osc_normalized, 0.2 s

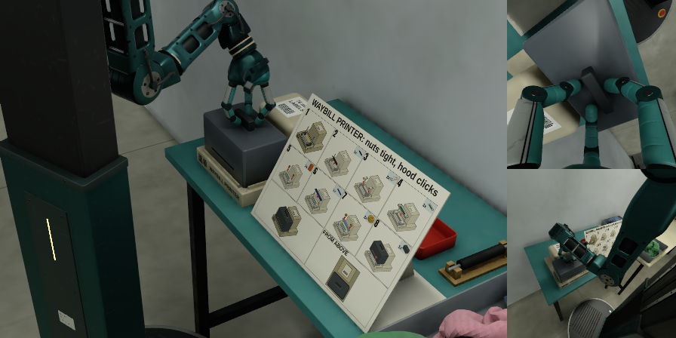R 349 -81 159, -1 0 -100, -11 99 0, 38, tips 0 -26 152, 24 14 152, -24 14 152. Base. Camera -843 -955 994, 68 49 -55, 59 -81 0

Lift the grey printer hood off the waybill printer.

[0.000, 0.000, 0.000, 0.000, 0.000, 0.000, 0.59, 0.000, 0.020, 0.000, -0.014, -0.008, 0.000, 0.014, -0.008, 0.000, 0.000, 0.000, 0.000]
